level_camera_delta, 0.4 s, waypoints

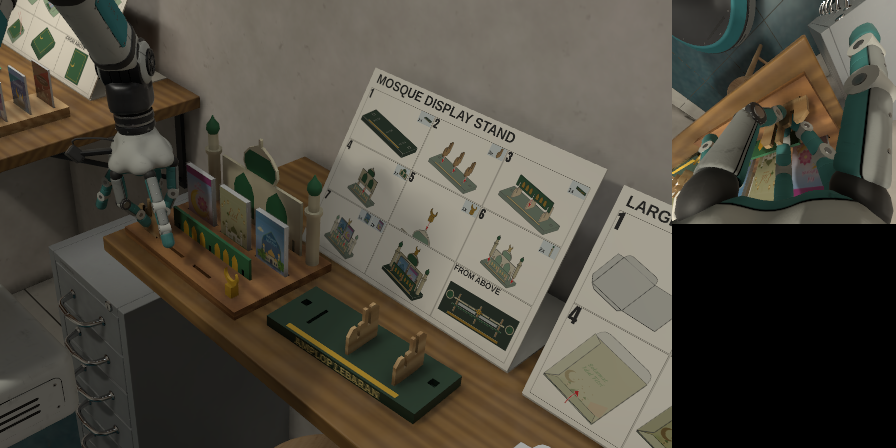R -263 764 1184, 9 99 -10, 73 0 69, 3, tips 0 -9 146, 98 -32 141, 6 7 148, -6 7 147, -99 -32 140. Base. Camera 811, 2 54 84, 100 -4 0

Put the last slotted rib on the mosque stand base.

R512454490500491500497t500510494i493502504m493492493r508491493l505501502 B500500500
